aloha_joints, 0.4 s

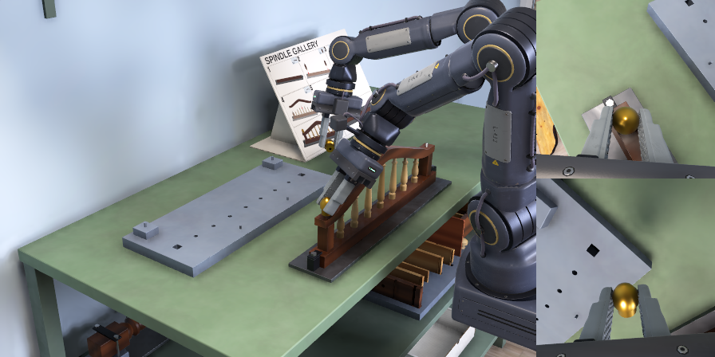R joints -38 52 -35 66 22 69 49, 569 -7 110, 3 25 -97, -68 -70 -20, 24. L joints -24 -1 -13 130 -66 59 103, 368 313 134, 33 47 -82, 82 -57 0, 25. Torso joints 465. Base. Camera -262 1312 725, 56 -72 -42, -79 -61 -1
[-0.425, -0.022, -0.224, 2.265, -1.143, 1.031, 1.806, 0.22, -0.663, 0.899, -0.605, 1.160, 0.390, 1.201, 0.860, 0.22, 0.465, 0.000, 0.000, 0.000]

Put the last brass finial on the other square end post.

[-0.424, -0.021, -0.225, 2.266, -1.142, 1.028, 1.805, 0.00, -0.667, 0.709, -0.540, 1.440, 0.363, 0.948, 0.537, 0.01, 0.465, 0.000, 0.000, 0.000]
